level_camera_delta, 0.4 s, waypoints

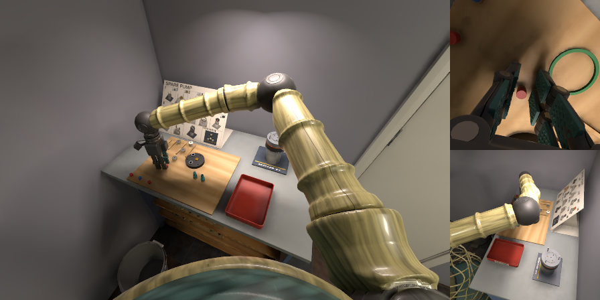R -299 603 556, 1 100 -1, 4 0 100, 24. Base. Head -13 43. Camera 1522, 0 68 73, 100 0 0

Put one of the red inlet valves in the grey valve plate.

R500500500500500500485 B500500500
